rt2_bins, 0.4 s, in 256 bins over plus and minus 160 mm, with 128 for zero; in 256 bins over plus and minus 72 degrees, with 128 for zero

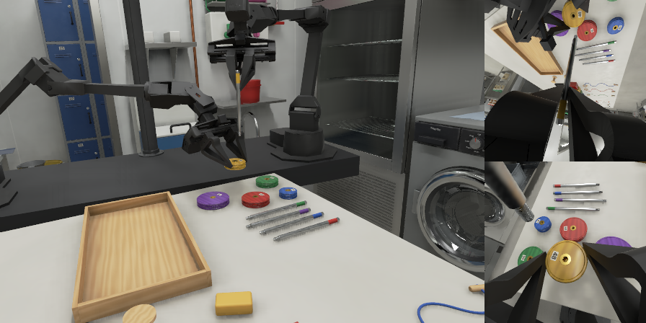R 314 144 74, 63 30 -72, 46 -89 3, 47. L 318 160 243, 61 -35 -71, 48 88 -2, 7. Camera 1004 -85 294, -90 32 -29, 35 94 -5

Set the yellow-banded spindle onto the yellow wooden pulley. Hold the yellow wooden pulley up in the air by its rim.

0 128 128 128 128 128 128 94 120 127 123 129 127 127 248
